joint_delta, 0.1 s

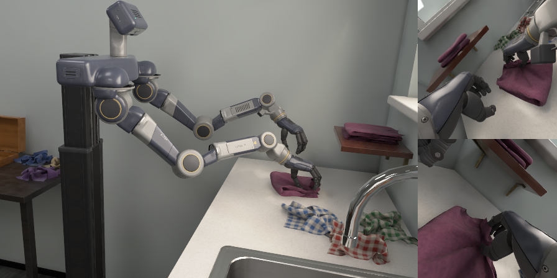R joints -6 56 -29 46 -6 -50 37, 750 -36 941, 31 0 -95, 95 0 31, 30, tips 15 25 124, 21 70 125, 4 70 126, -12 70 121, -27 72 110. L joints 8 62 -11 52 36 -73 -33, 715 143 1024, 14 -10 -99, -80 57 -17, 31, tips 15 -24 124, 21 -70 125, 4 -70 125, -12 -70 122, -28 -73 109. Torso joints 612. Base. Camera 456 -1341 1442, -6 97 -25, 100 7 5

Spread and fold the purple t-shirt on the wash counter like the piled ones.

R501495498499491511508525t501481500i500513500m500513499r500512500l500513500 L500501500498500500500501t500501500i500499500m500500500r500500500l501500500 B500500500
